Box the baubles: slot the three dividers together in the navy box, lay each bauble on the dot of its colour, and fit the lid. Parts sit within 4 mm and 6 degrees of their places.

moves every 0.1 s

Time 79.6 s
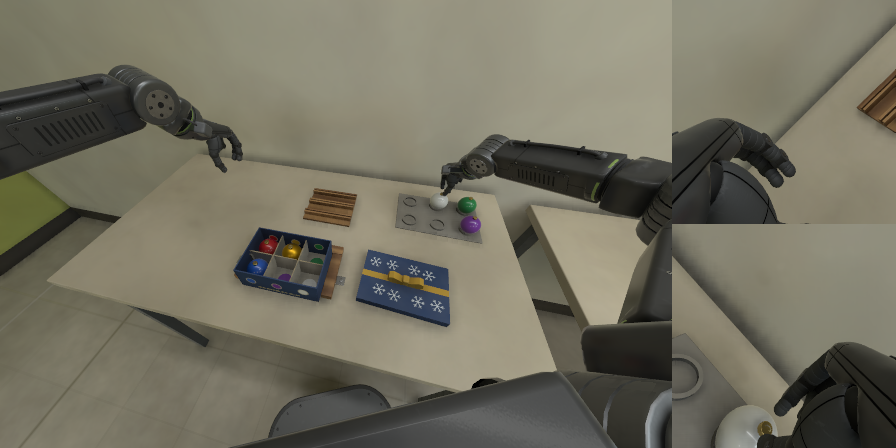C549 R584615381500600500507500600008t513524604i513554605m505537562r492534555l482533550e610549291 L437578364500600500471500404038t513486604i520436605m505436605r492466556l482467550e396533274

R500509499t500504500i501495500
Rt500504500i501495500
Rt500504500i500495500
Rt500499500i500494500
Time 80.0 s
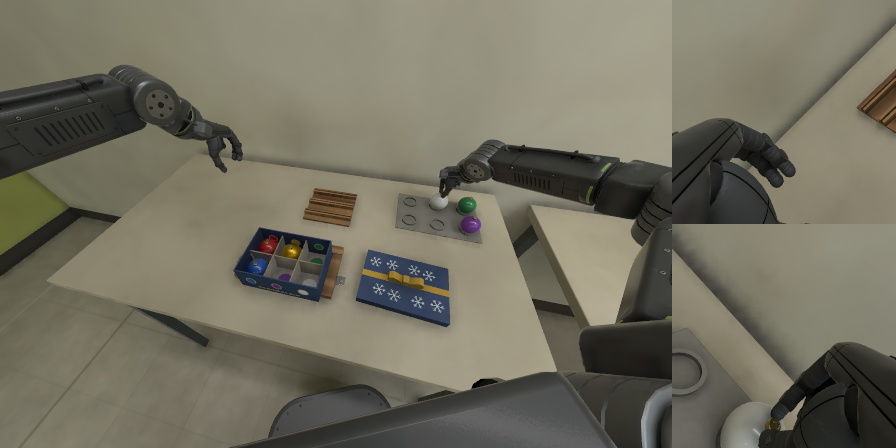C549 R584617381500600500508500600003t513528605i513550606m505537563r492534555l482533550e610549291 L437578364500600500471500404038t513486604i520436605m505436605r492466556l482467550e396533274

Rt500503499i500495498
R500499498t501509497i502492496m500500497r500500498l500500498
R500489498i501494497l501500498
R499475498t501510497i502492497r500500497l501500498
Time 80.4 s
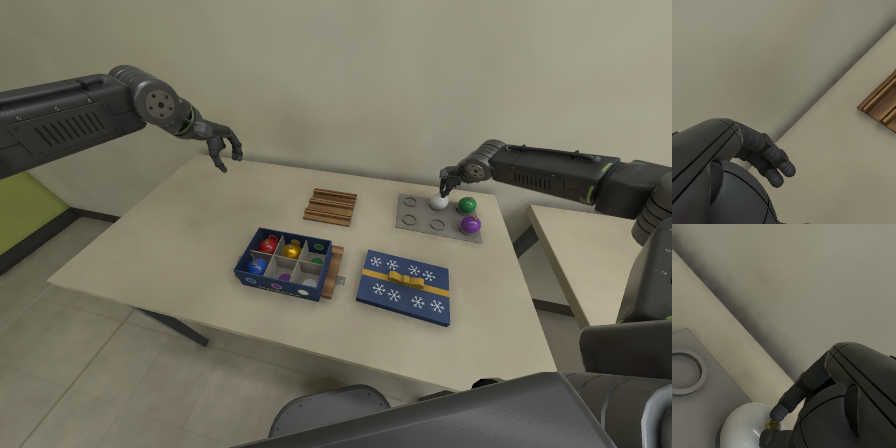C549 R585616381500600500508500600002t513528604i514548605m505537560r492534554l482533549e610549291 L437578364500600500471500404038t513486604i520436605m505436605r492466556l482467550e396533274

R495457496i501492498m500500497l501500498e503485494
R488447491t500508498r500500498e504482492
R474453481i501491497m500500497r500500498l500500498e504483492
R461467472
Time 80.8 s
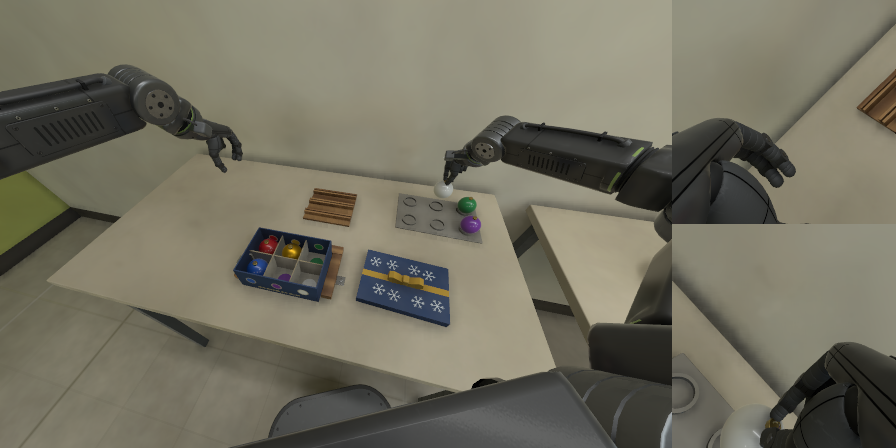C549 R581602379500600500508500600001t512529604i513548606m505537557r492534551l483533547e612544288 L437578364500600500471500404038t513486604i520436605m505436605r492466556l482467550e396533274

R451483465t501508498m500500497r500501498l500500498
R445492461
R443498460
R443499459e491492509
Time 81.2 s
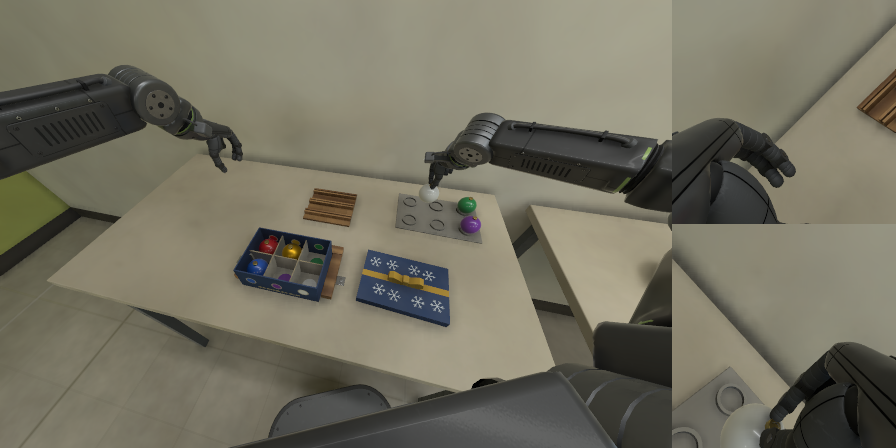C549 R564598367500600500508500600001t513528605i514548606m505537555r492534549l482533545e612542287 L437578364500600500471500404038t513486604i520436605m505436605r492466556l482467550e396533274

R442500459r499501499l500501499e486490514
R443500459e483489517
R442500459e479490521
R443500459e474489524
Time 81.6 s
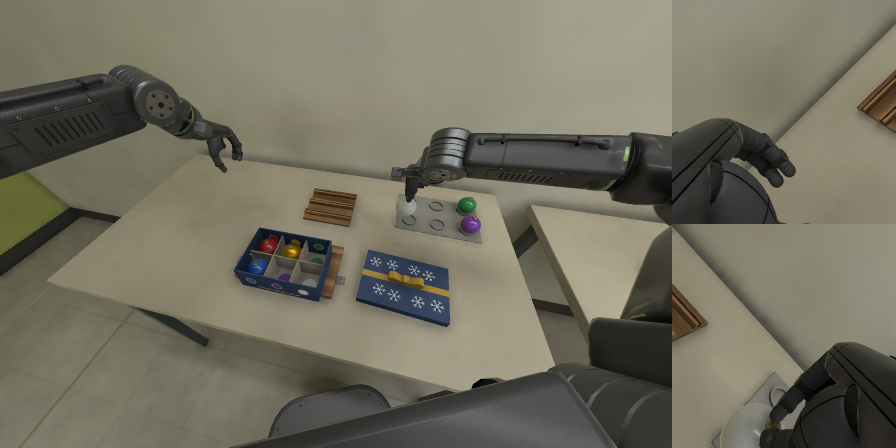C549 R545598354500600501508499600001t513528605i514548606m505537554r491535549l482534544e608539292 L437578364500600500471500404038t513486604i520436605m505436605r492466556l482467550e397533274

R443501459e468486526
R443501459e460476527
R443500459e451464525
R443500459e440456522
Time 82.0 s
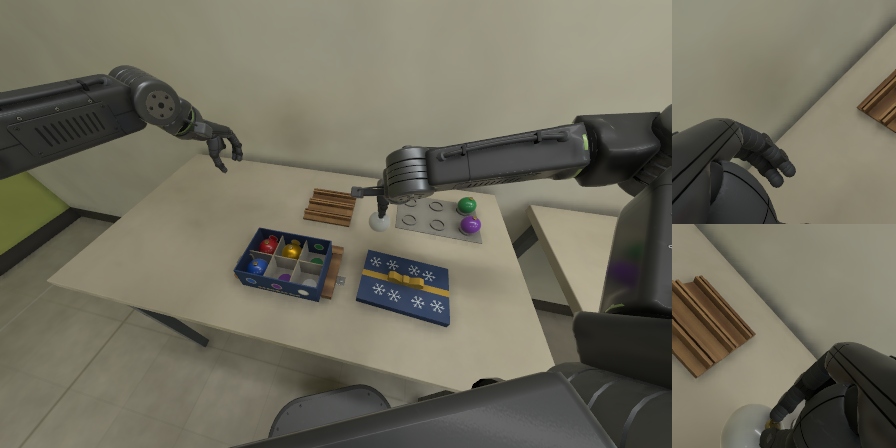C549 R526598340500600501508499600001t513528605i514548606m505537554r491535548l482534544e595532300 L437578364500600500471500404038t513486604i520436605m505436605r492466556l482467550e397533274

R444500459e431452517
R445500459e424454511
R445500459e421458504
R445500460e421466498
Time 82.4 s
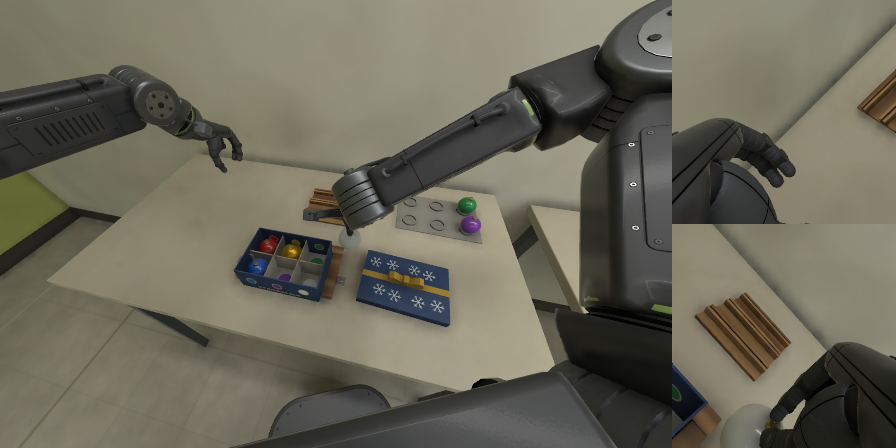C549 R507598327500600500508500600001t513528605i514548606m505537554r491535548l482534544e571516305 L437578364500600500471500404038t513486604i520436605m505436605r492466556l482467550e397533274

R445500460e423473493
R448500462e429481490
R456500467e444489491
R467500475e460496494
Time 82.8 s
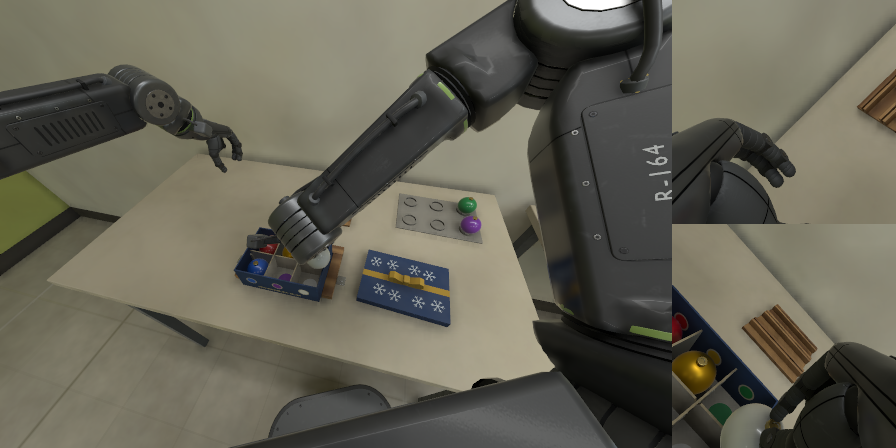C549 R490598315501600500508500600001t513528605i514548606m505537554r491535548l482534544e546508302 L437578364500600500471500404038t513486604i520436605m505436605r492466556l482467550e397533274

R481500485
hold
hold
hold
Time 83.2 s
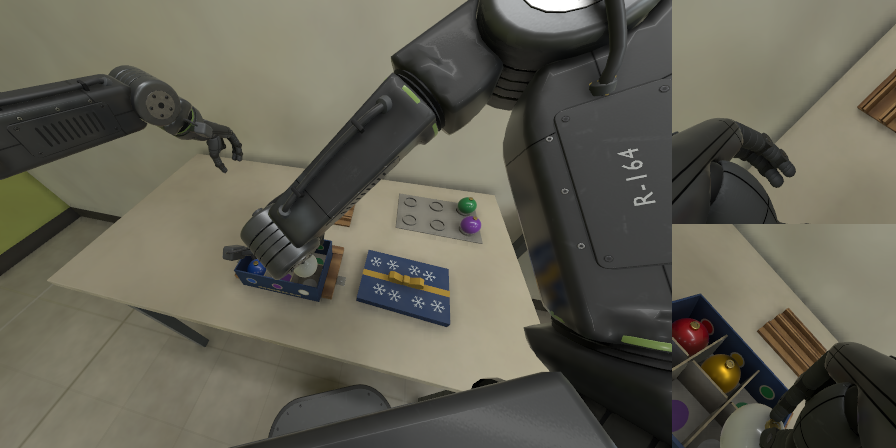C549 R484598311500600500508500600001t513528605i514548606m505537554r491535548l482534544e540508301 L437578364500600500471500404038t513486604i520436605m505436605r492466556l482467550e397533274

hold
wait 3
R503500499
hold
hold
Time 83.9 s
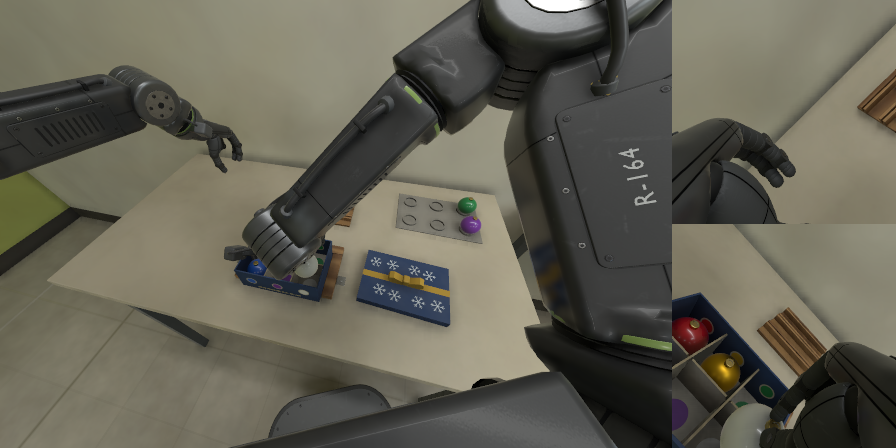C549 R485599311500600500508500600001t513528605i514548606m505537554r491535548l482534544e541508301 L437578364500600500471500404038t513486604i520436605m505436605r492466556l482467550e397533274

R502499500
hold
hold
Rt502509498i501493498l500501500
R500502500
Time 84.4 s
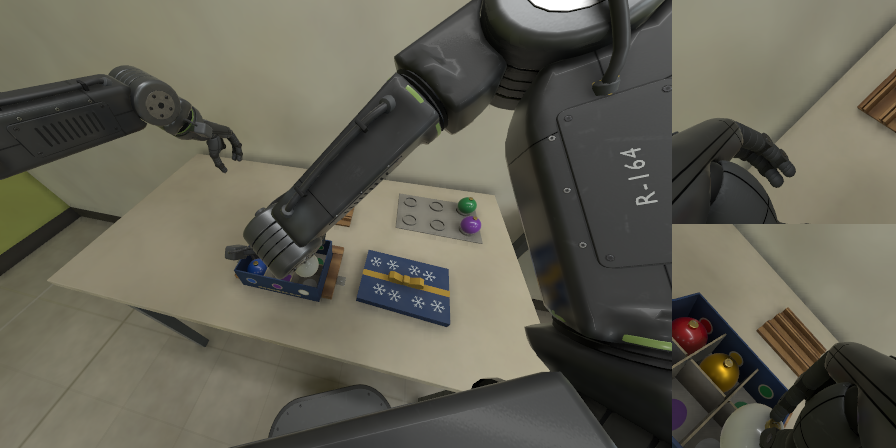C549 R485598311500600500508500600001t513528605i514548606m505537554r491535548l482534544e541508301 L437578364500600500471500404038t513486604i520436605m505436605r492466556l482467550e397533274

R499508501
R499517501i501491497
R499526501
R500533500
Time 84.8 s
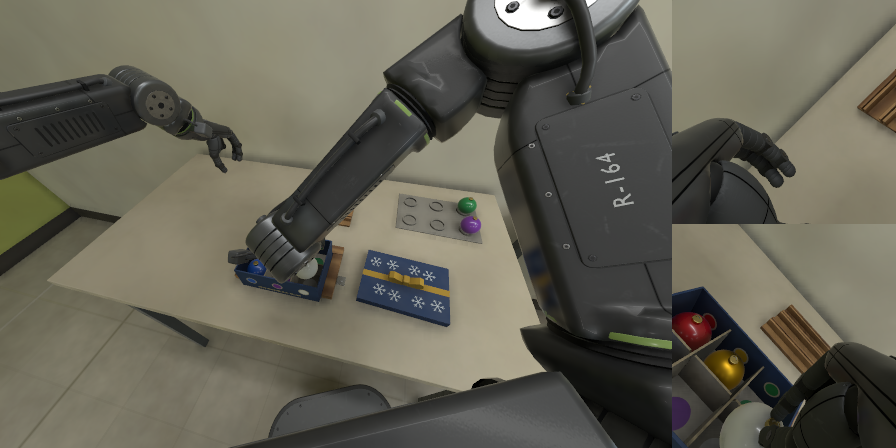C549 R484603312500600500508500600001t514529605i513549606m505537554r491535548l482535544e539511303 L437578364500600500471500404038t513486604i520436605m505436605r492466556l482467550e397533274

R500535500e483522510
R501532499e485520508
R501525499
R501518498
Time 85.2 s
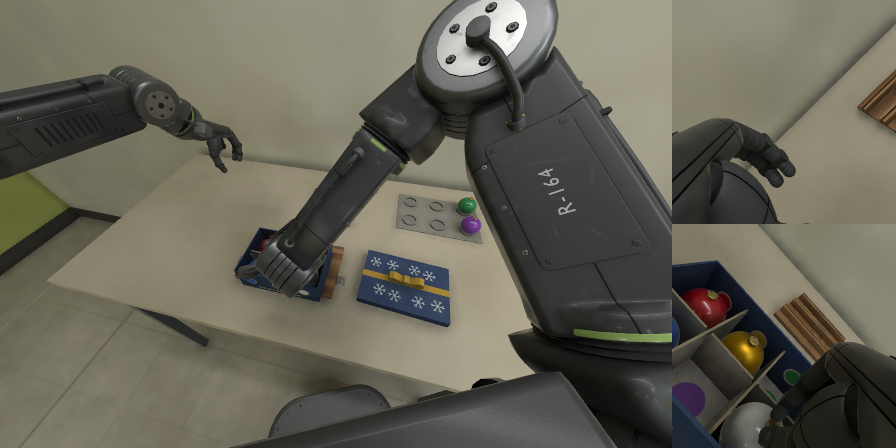C549 R484614312500600500508500600001t514529605i513549606m505537554r491535548l482535544e534518306 L437578364500600500471500404038t513486604i520436605m505436605r492466556l482467550e397533274

R501511499
R501506499t499508498
hold
hold
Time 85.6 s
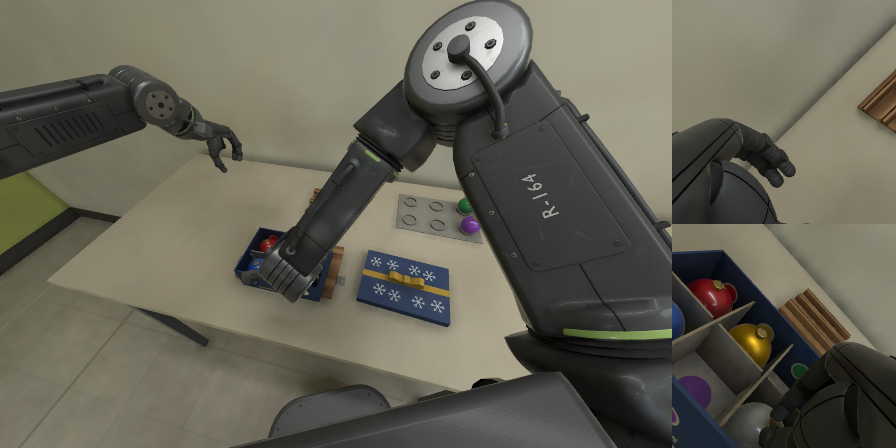C549 R484617312500600500508500600001t513529605i513548606m505537554r491535548l482535544e532520307 L437578364500600500471500404038t513486604i520436605m505436605r492466556l482467550e397533274

Rt500507498i501492498
Rt500503499i501497499
Rt500499500i500501500
Rt500499500
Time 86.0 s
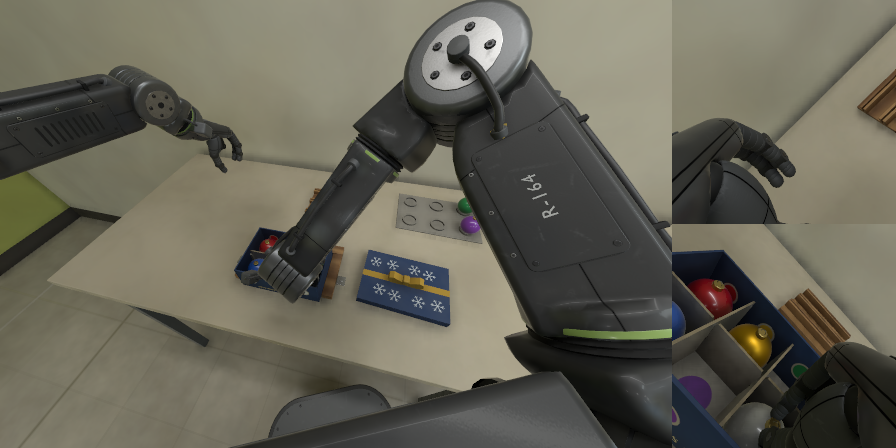C549 R484617312500600500508500600003t513528605i513550606m505537554r491535548l482535544e532520307 L437578364500600500471500404038t513486604i520436605m505436605r492466556l482467550e397533274

Rt500498500i499502500
Rt500498500i499502500
Rt500496500i499505500
Rt500492499i500508499m500499503r500500502l500498502
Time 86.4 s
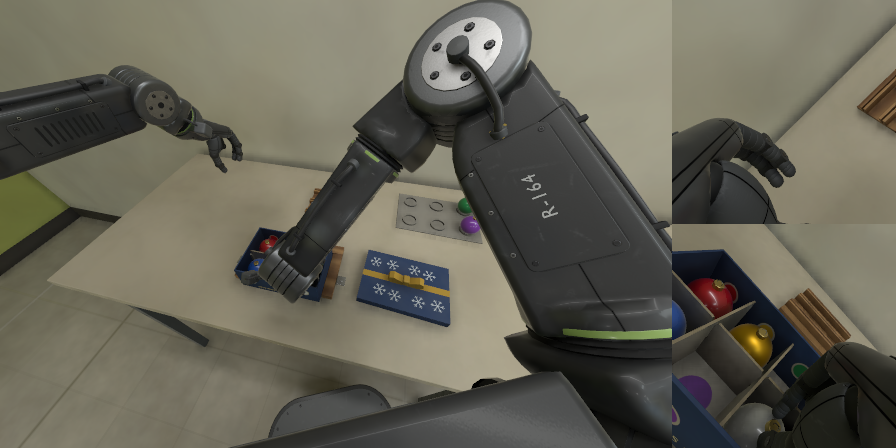C549 R484617312500600500508500600008t513525605i513553606m505537554r491535549l482535544e532521307 L437578364500600500471500404038t513486604i520436605m505436605r492466556l482467550e397533274

Rt500494499m500498504r500500503l500499502
Rt500497500i500503500m500500505r500499503
Rm500501504r500500503l500500501
R501497499t500501500m500501503l500500501
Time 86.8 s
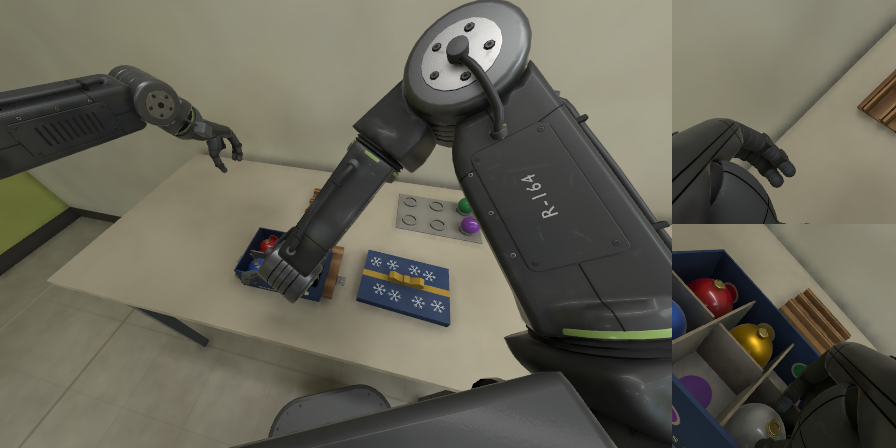C549 R484617312500600500508500600014t513520605i513558606m506536560r491535552l481534546e532521307 L437578364500600500471500404038t513486604i520436605m505436605r492466556l482467550e397533274

R501493499r500500502
R503483500m500500502l501500501
R507473502r500500501l501500501
R522472509500498500500r500500501l500500501e533478495
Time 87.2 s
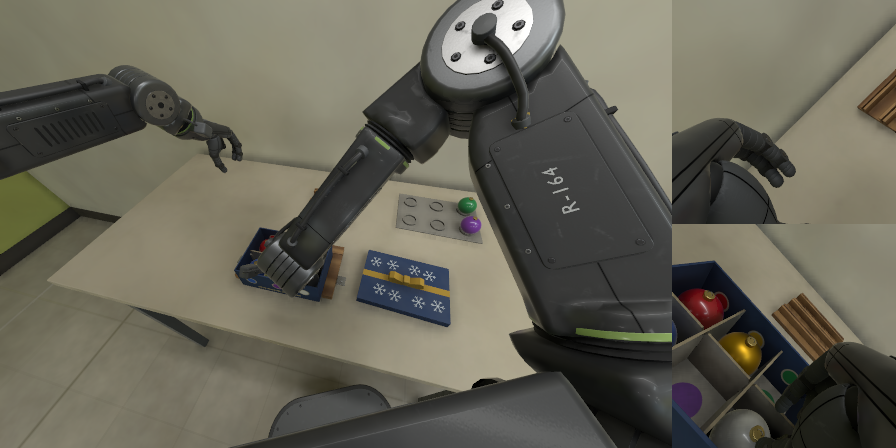C549 R485611312500600500508500600013t513521604i513558606m506536562r491535554l482534548e535517306 L437578364501600500471500404038t513486604i520436605m505436605r492466556l482467550e397533274

R540478517500495500500l500500501e554484499
R555487525500493500500l500500501e574497504
R563494528500492500500r500499501l500500501
R565498529500491500500e591515498
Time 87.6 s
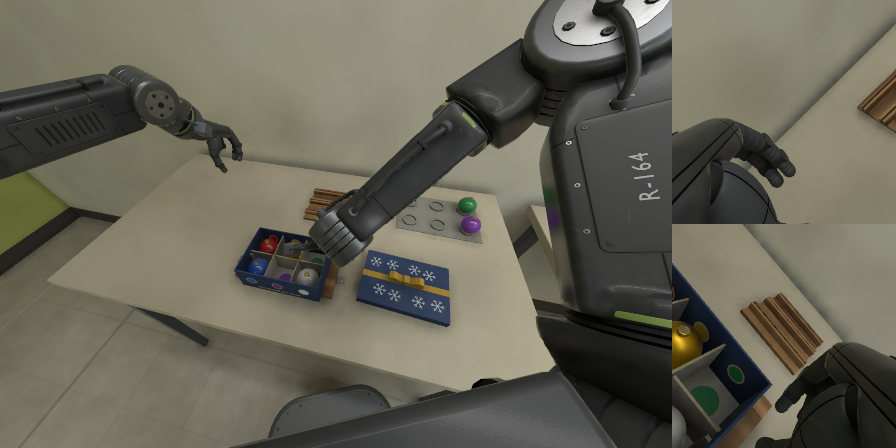C549 R503607321500600500500500600013t513521604i513558606m506536562r491534555l481533549e557514306 L437578364500600500471500404038t513486604i520436605m505436605r492466556l482467550e397533274

R565499528500491500500e598528491
R565500527500491500500l501500501e602540482
R566500527500492500500e598548471
R568500527501492500500e591552459
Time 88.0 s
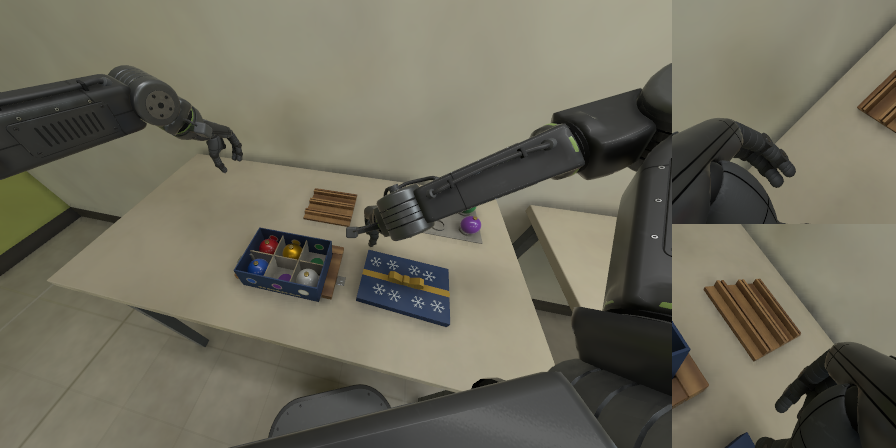C549 R524607330499600499489501599013t513521604i513558606m506536562r491534555l482533550e590525301 L437578364500600500471500404038t513486604i520436605m505436605r492466556l482467550e397533274

R568500527501492500500l500499501e580555451
R568500526501492499500e568552446
R569500524501492499500e553549445
R569500523501491499500e542543446
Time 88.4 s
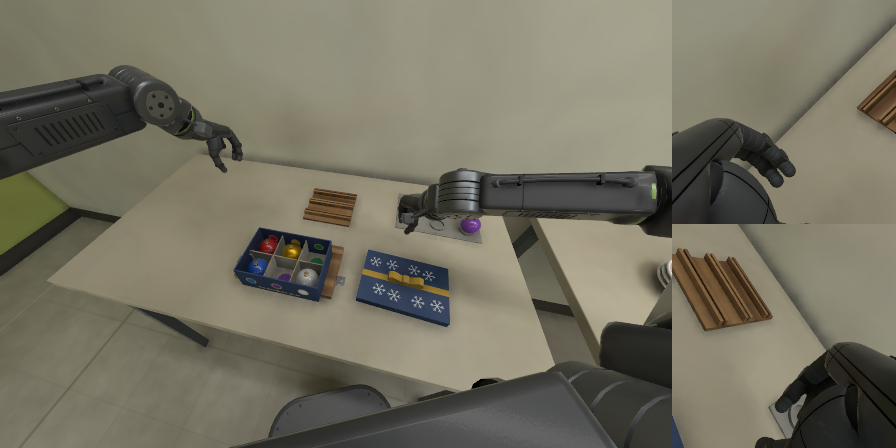C549 R547607340499600499480500598013t513521604i513558606m506536562r491534556l482533550e615542284 L437578364500600500471500404038t513486604i520436605m505436605r492466556l482467550e396533274

R570499522501491499500
R570499521501491499500
R569499520501491499500
R568499519501491500500
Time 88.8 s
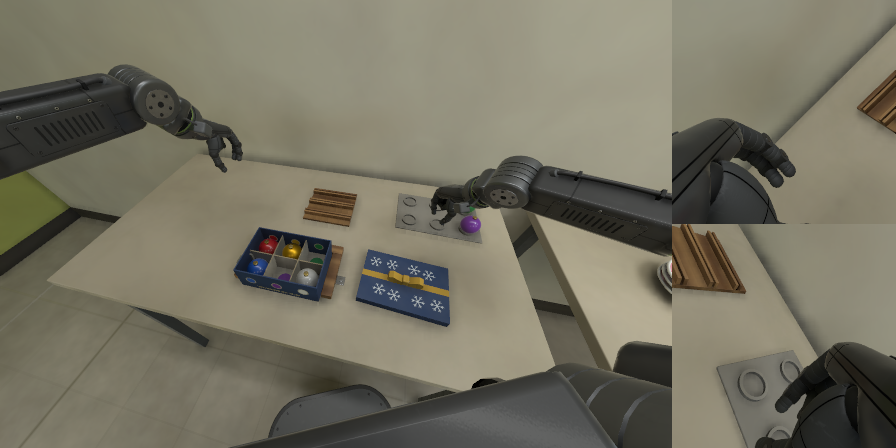C549 R570607347500600500469500595013t513521604i513558606m506536562r491534555l482533550e624552268 L437578364500600500471500404038t513486604i520436605m505436605r492466556l482467550e396533274

R568499519501491500500
R568500519501491500500
R566502518501490499500
R554508515501492499500
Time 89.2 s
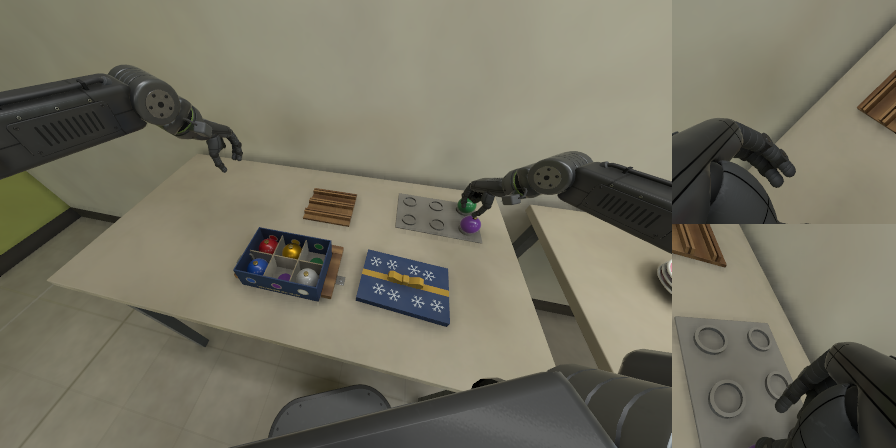C549 R593608354499600500459500591013t513521604i513558606m506536562r491534555l482533550e626555262 L437578364500600500471500404038t513486604i520436605m505436605r492466556l482467550e396533274

R537514510
R520513505
hold
R502502499500500499500
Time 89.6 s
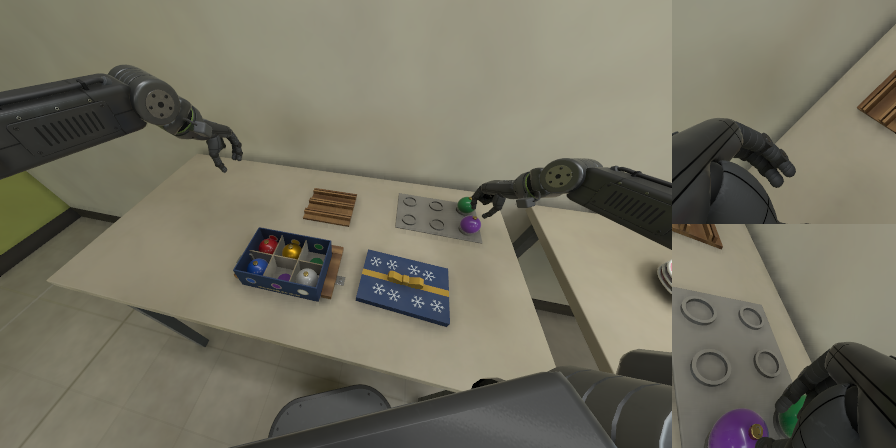C549 R600611356499600500457499590013t513521604i513558606m506536562r491534556l482533550e626555263 L437578364500600500471500404038t513486604i520436605m505436605r492466556l482467550e396533274

hold
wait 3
R498499499
R497498499
hold
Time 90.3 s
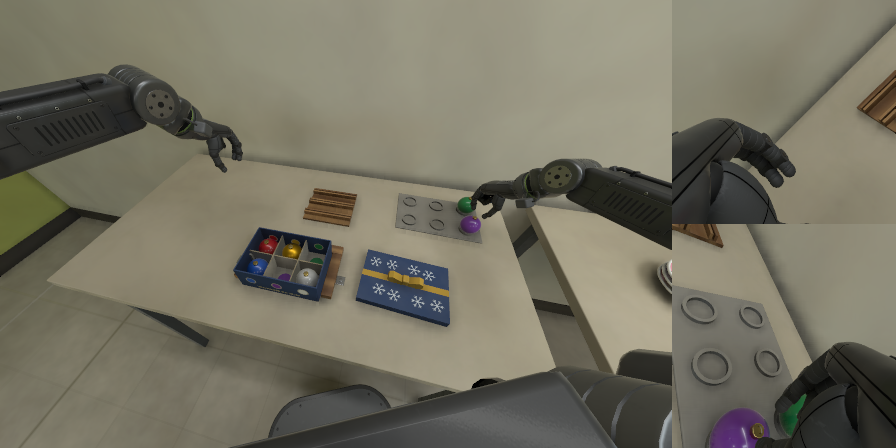C549 R600612356500600500457500590013t513521604i513558606m506536562r491534556l482533550e625555264 L437578364500600500471500404038t513486604i520436605m505436605r492466556l482467550e396533274

hold
hold
R499500499i500498499
R499506499t499504500i500493500
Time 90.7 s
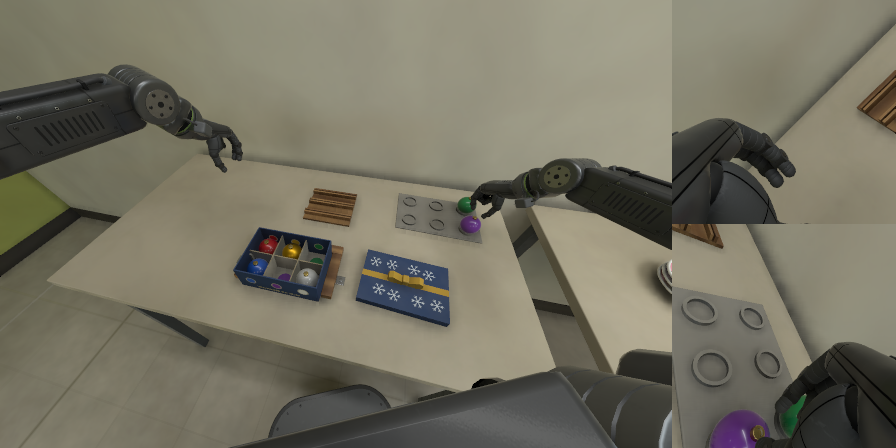C549 R600612356500600500457500590012t513521604i513556605m506536562r491534555l482533550e625555264 L437578364500600500471500404038t513486604i520436605m505436605r492466556l482467550e396533274

R499513498i500495500
R500515498t499504500i500495500
R500514498t500504500i501494500
R500509499t500504500i501494500
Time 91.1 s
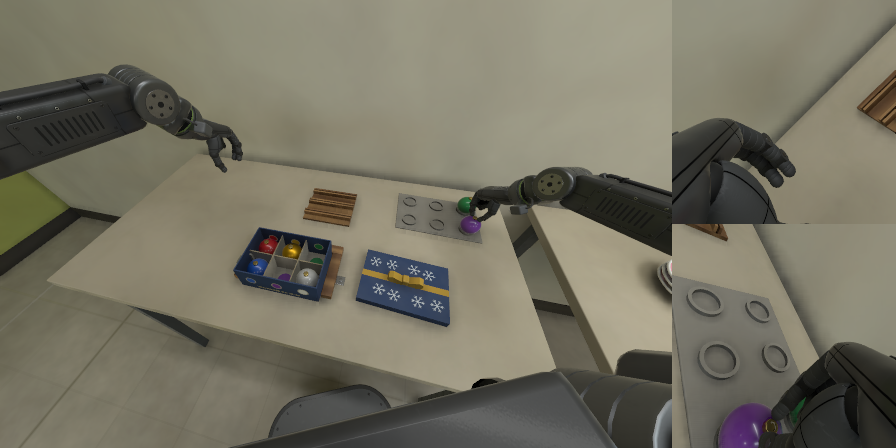C549 R600617356500600500457500590004t512526604i513549606m506536562r491534556l482533550e625555264 L437578364500600500471500404038t513486604i520436605m505436605r492466556l482467550e396533274

Rt500504500i501494500
Rt500502499i500496498
Rt501507498i501492497m500500498r500500498l501501498
Rm500500497
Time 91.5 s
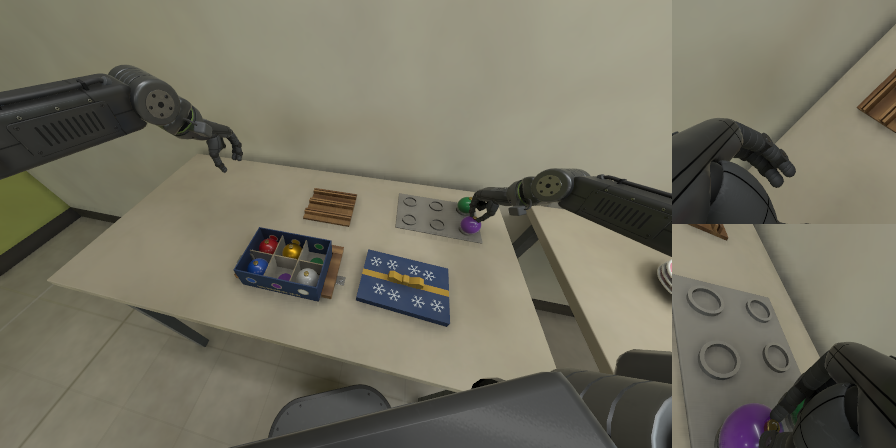C549 R600617356500600500457500590003t512527604i513548606m506536561r491534554l482533549e625555265 L437578364500600500471500404038t513486604i520436605m505436605r492466556l482467550e397533274

R500499498t501508498i501491497r500500497l501500498
R500488498m500500497l500500498
R499474498t501508498r500500498l500500498
R494456497i501493498m500500497r500500498l500500498
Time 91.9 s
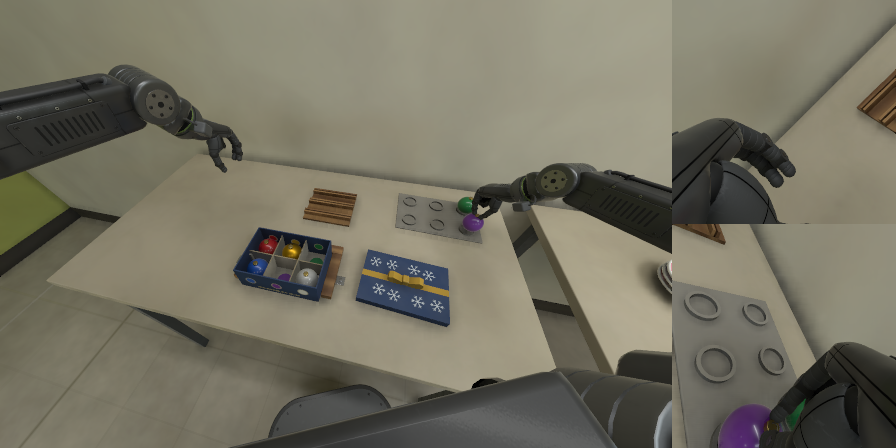C549 R599612356500600500457500590002t512527604i513547605m506536558r491534552l482533547e625555264 L437578364500600500471500404038t513486604i520436605m505436605r492466556l482467550e396533274

R485447494
R468454489m500500497r500500498l500501498
R452468484
R440483481
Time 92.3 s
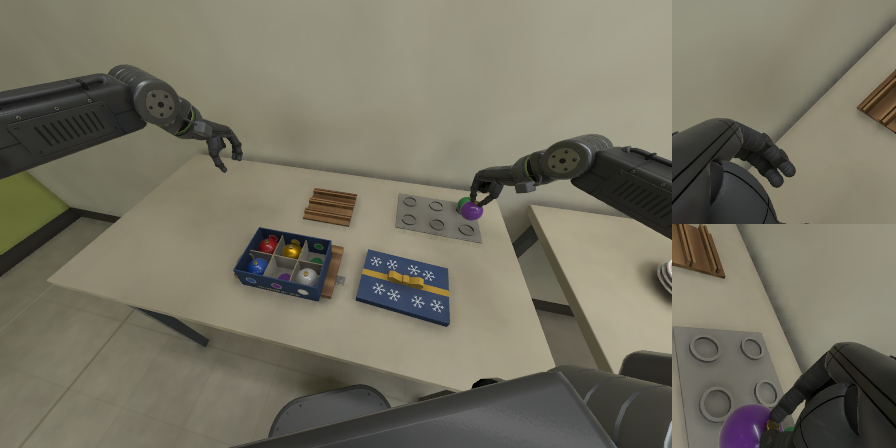C549 R588598352500600500457500590002t512527604i513547606m506537555r492534550l482534545e626554262 L437578364500600500471500404038t513486604i520436605m505436605r492466556l482467550e396533274

R435492479i501492497m500501499r500501499l500501499
R433498478
R433499478
R432500478e489487525
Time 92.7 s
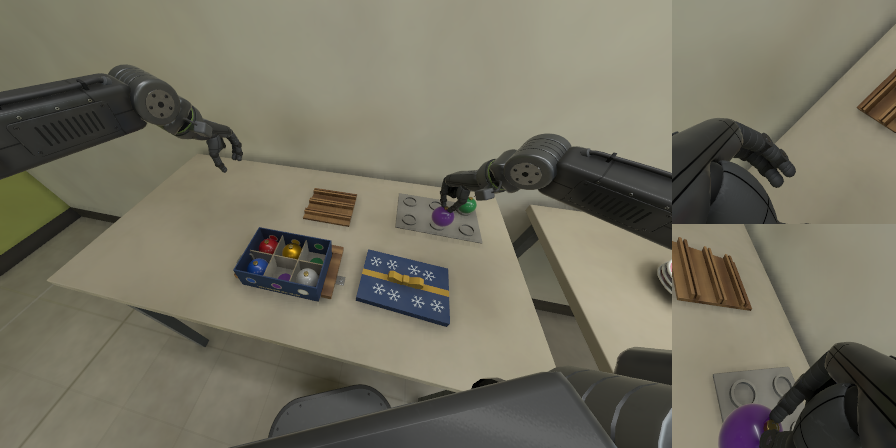C549 R566598345501600500457500590002t512527604i513547606m506538554r492535549l481535544e625553266 L437578364500600500471500404038t513486604i520436605m505436605r492466556l482467550e396533274

R432500478r500501499
R433500478
R433500478
R433500478
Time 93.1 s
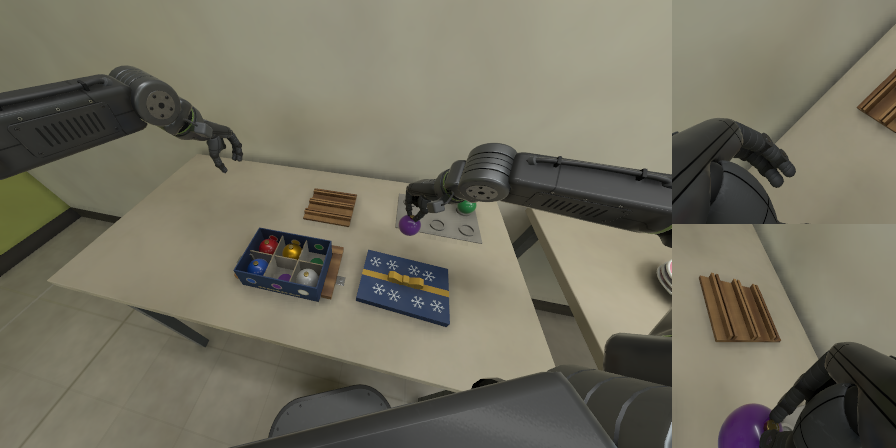C549 R544598338501600500457500590002t512527604i513547606m506538554r492535548l482535544e620548277 L437578364500600500471500404038t513486604i520436605m505436605r492466556l482467550e396534274

R433500478e465480548
R433499478
R433499478
R433500477e445480548
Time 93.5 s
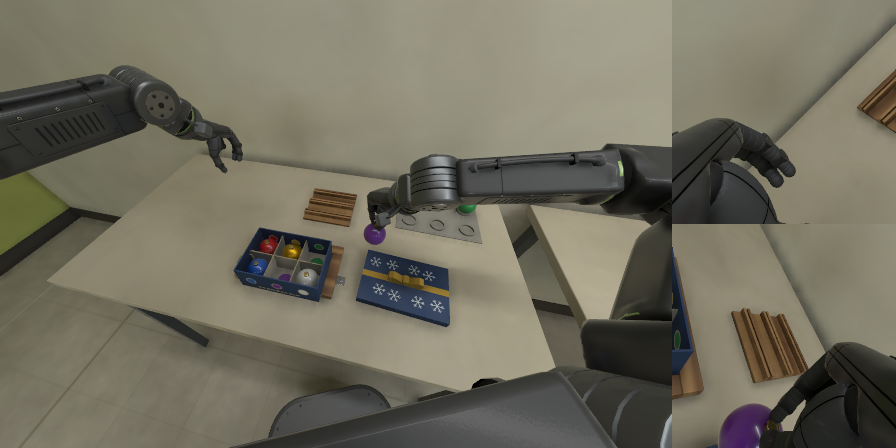C549 R521598331501600500457500590002t512527604i513547606m506538554r492535548l482535544e607542293 L437578364500600500471500404038t513486604i520436605m505436605r492466556l482467550e397533274

R432500478e438482546
R433500478e434483541
R433500478e430489536
R433500477e425484528
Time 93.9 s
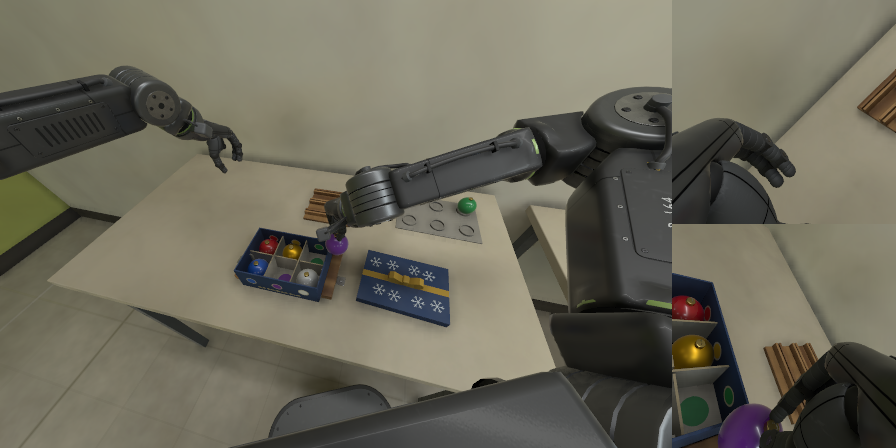C549 R499598324501600500457500590002t512527604i513547606m506538554r492535548l482535544e585536308 L437579364500600500471500404038t513486604i520436605m505436605r492466556l482467550e397533274

R433499477e422477519
R434499478e422476511
R437499479e423475502
R448500482e437483498
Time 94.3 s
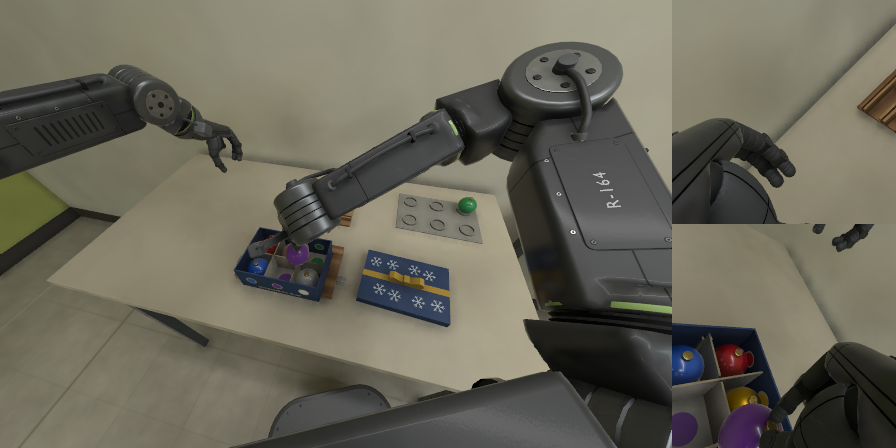C549 R477598317501600500457500590002t512527604i513547606m506538554r492535548l482535544e559528313 L437578364500600500471500404038t513486604i520436605m505436605r492466556l482467550e397533274

R461500486e454491497
R477500491
hold
Rt502508498i501493498
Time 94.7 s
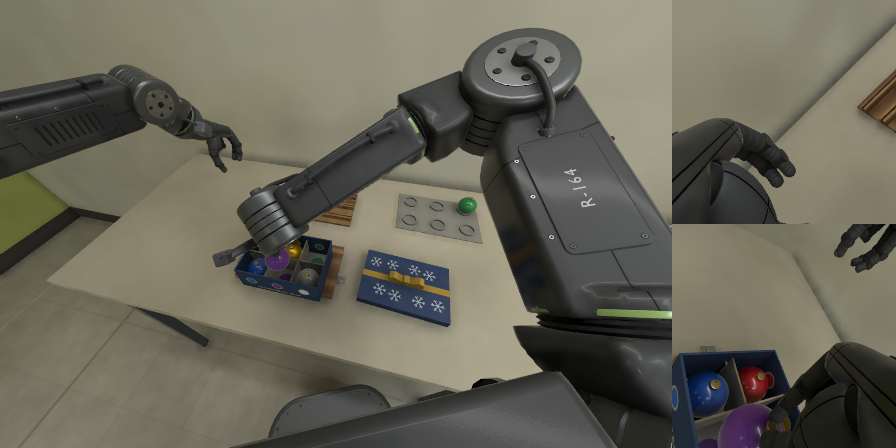C549 R469598315500600500457500590002t512527604i513547606m506538554r492535548l482535544e547525312 L437578364500600500471500404038t513486604i520436605m505436605r492466556l482467550e397533274

hold
R501499499
hold
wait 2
R503500500
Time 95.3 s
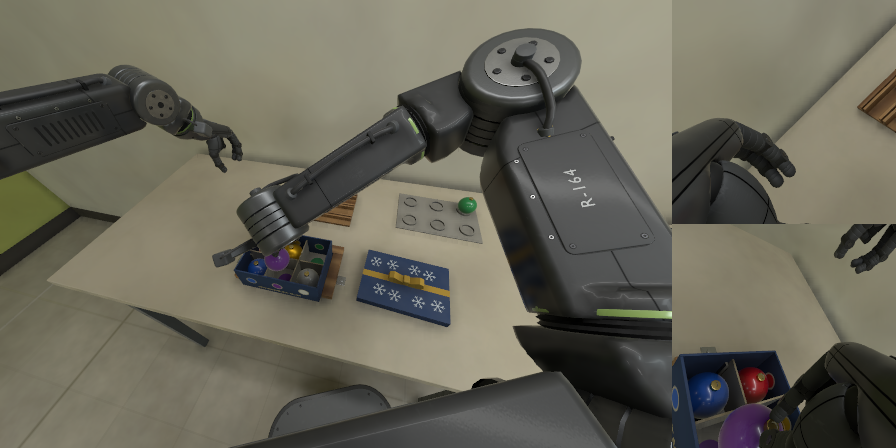C549 R469598315500600500457500590002t512527604i513547606m506538554r492535548l482535544e547525312 L437578364500600500471500404038t513486604i520436605m505436605r492466556l482467550e397533274

hold
hold
R502499499
hold
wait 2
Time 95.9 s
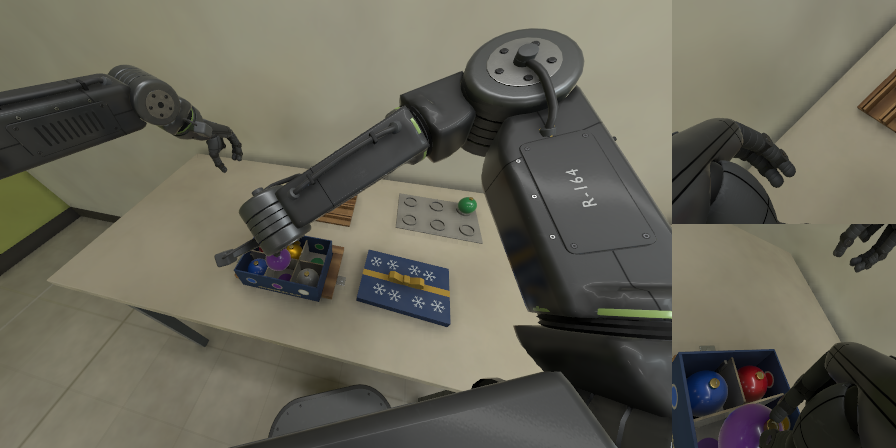C549 R469598315500600500457500590002t512527604i513547606m506538554r492535548l482535544e548525312 L437578364500600500471500404038t513486604i520436605m505436605r492466556l482467550e397533274

R500506500
R498514500
R498524500
R499532500
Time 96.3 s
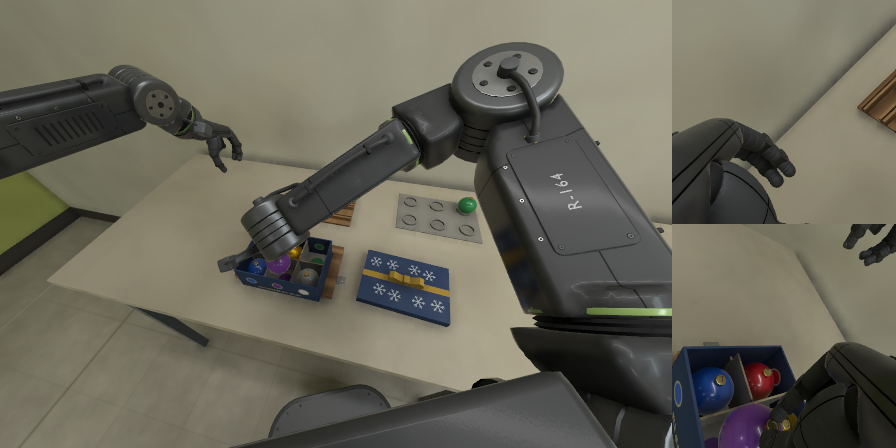C549 R468604315500600500457500590002t512527604i513547606m506538554r492535548l482535544e546528313 L437578364500600500471500404038t513486604i520436605m505436605r492466556l482467550e397533274

R500535500e490521506
R501534499
R501527499
R501520499
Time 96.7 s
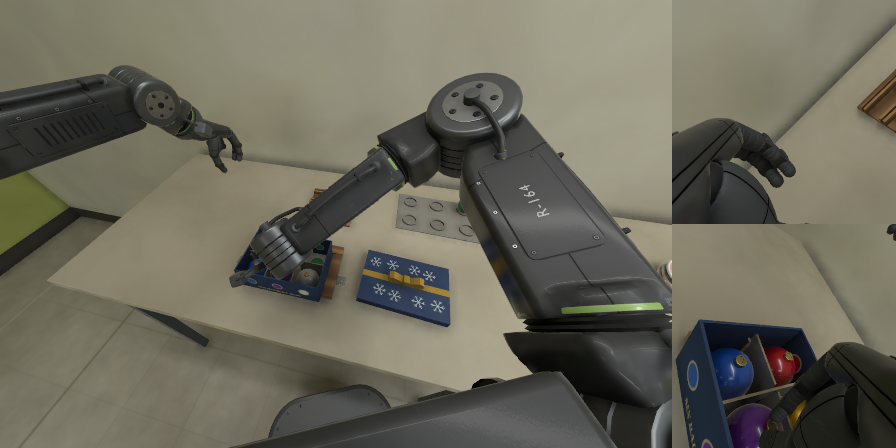C549 R468615315500600500457500590002t512527604i513547606m506538554r492535548l482535544e543535315 L437578364500600500471500404038t513486604i520436605m505436605r492466556l482467550e397533274

R501512499
R501507499
R501503499
hold
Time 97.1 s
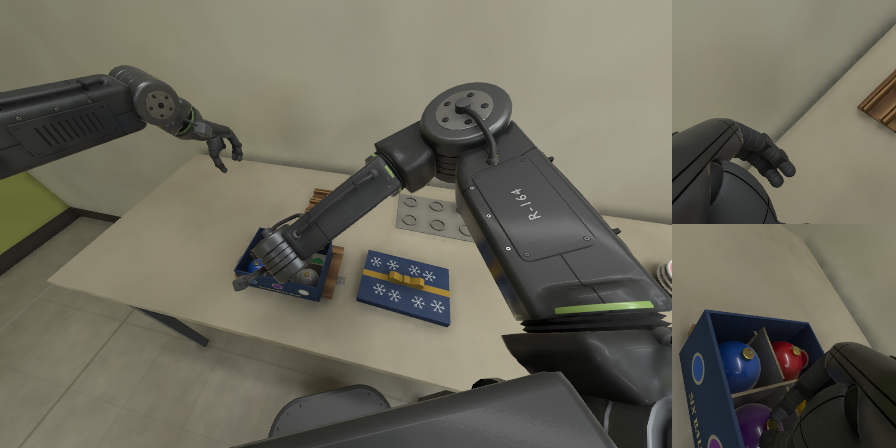C549 R468617315500600500457500590002t512527604i513547606m506538554r492535548l482535544e542538315 L437578364500600500471500404038t513486604i520436605m505436605r492466556l482467550e397533274

hold
Rt502506498i501495498
Rt500502499i500498499
Rt500499500i500501500
Rt500499500i500501500
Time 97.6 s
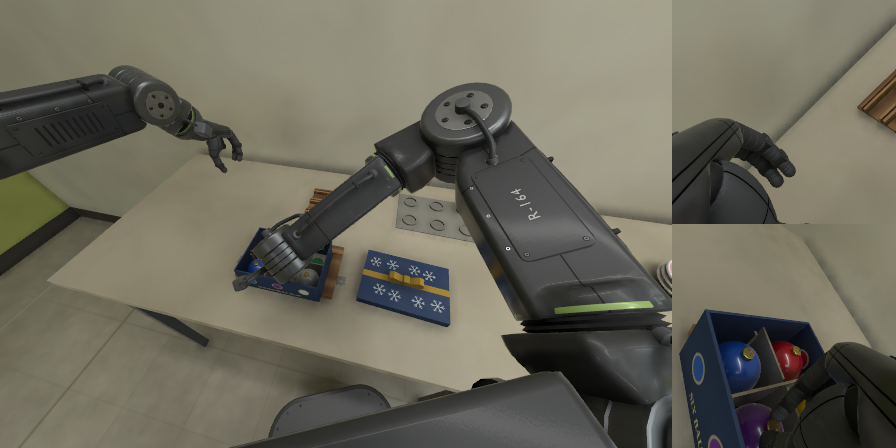C549 R468617315500600500457500590004t512526604i513548606m506538554r492535548l482535544e542538315 L437578364500600500471500404038t513486604i520436605m505436605r492466556l482467550e397533274

Rt500498500i500502500
Rt500498500i499502500
Rt500495500i499507500m500500501r500500501l500500501
Rt500494500i499509500m500499504l501498502
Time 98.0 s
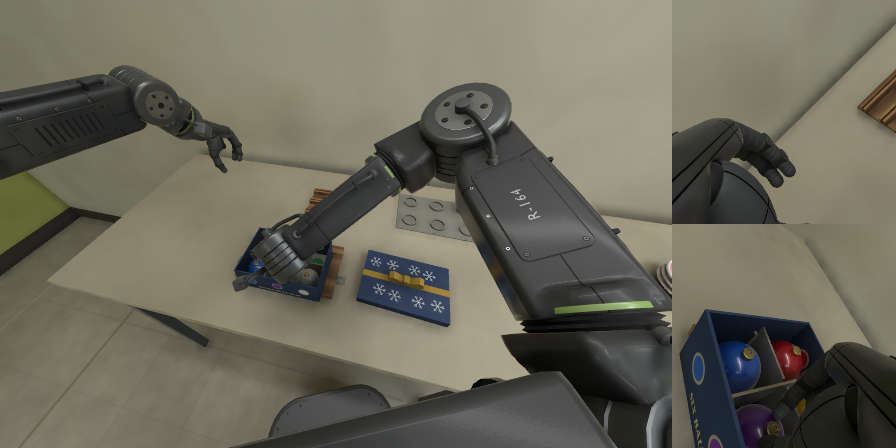C549 R468617315500600500457500590010t512522604i513553606m506537555r492535549l481535544e542538315 L437578364500600500471500404038t513486604i520436605m505436605r492466556l482467550e397533274

Rt501497500m500500504r500497503l500499502
Ri500503500m500501503r500499505l501498503
Rt500501500m499501503
Rl501499502
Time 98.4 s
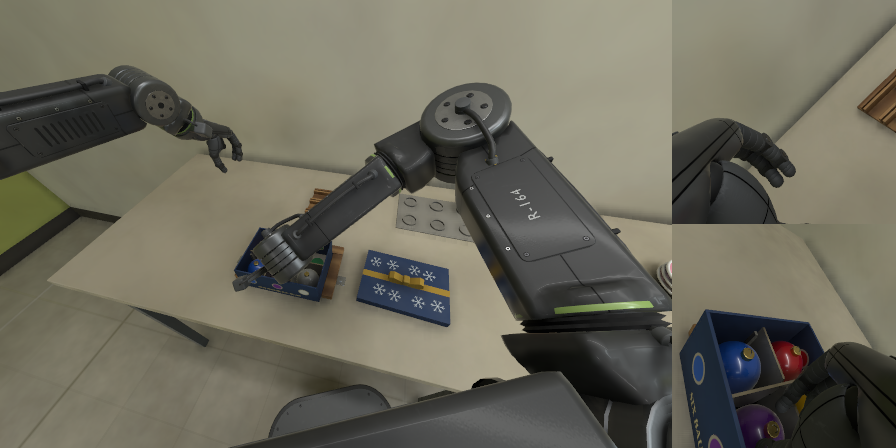C549 R468617315500600500457500590015t513521604i513558606m505538559r492534553l482533548e542538315 L437578364500600500471500404038t513486604i520436605m505436605r492466556l482467550e397533274

Rr500500502
R501496499m500500501l500500501
R501491499l500500501
R503480500m500500501r500500501l500500501
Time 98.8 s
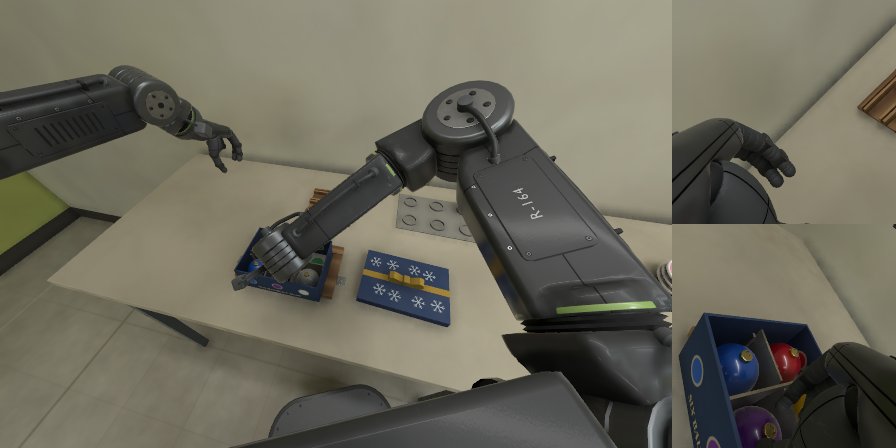C549 R468616315500600500457500590014t512521604i513558606m505538561r492534555l482532549e543537315 L437578364500600500471500404038t513486604i520436605m505436605r492466556l482467550e397533274

R509472503e514480496
R526473511500499500500e533478496
R545480519500497500500m500499501
R559489525500496500500
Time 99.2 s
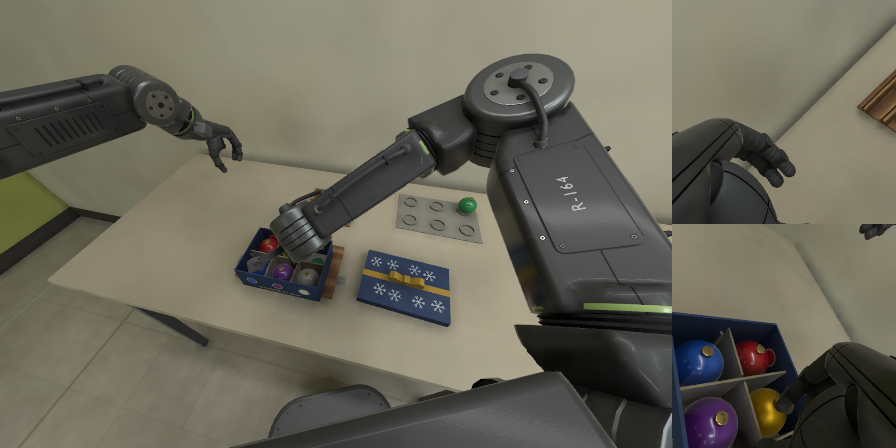C549 R478608320500600500455500589014t512521604i513558606m505537562r492534555l482532550e552530314 L437578364501600500471500404038t513486604i520436605m505436605r492466556l482467550e397533274

R565495527500496500500e573497490
R567498528500497500500m500500501e572499484
R567499528500497500500e571502479
R566499528500497500500e571510475
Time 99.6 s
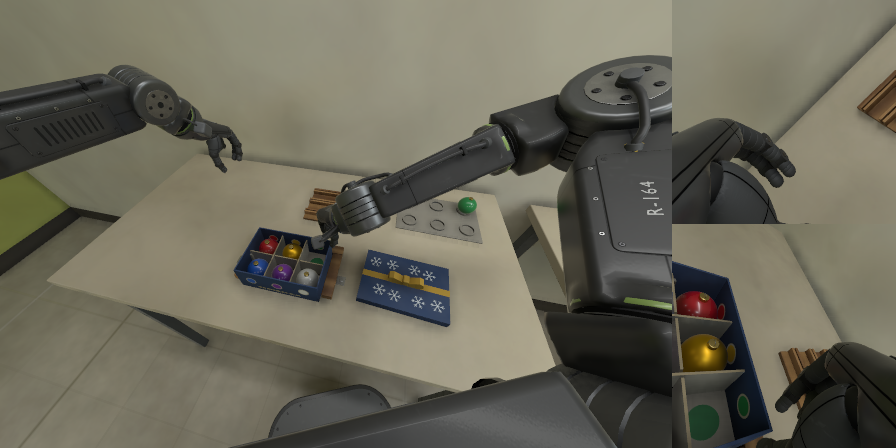C549 R500607329499600500452499587014t512521604i513558606m505537562r492534555l482532550e577530309 L437578364500600500471500404038t513486604i520436605m505436605r492466556l482467550e397533274

R566499528500496500500e572522470
R567500528500496499500e568527466
R567500528500496499500e560528463
R567499528500497499500e551525462
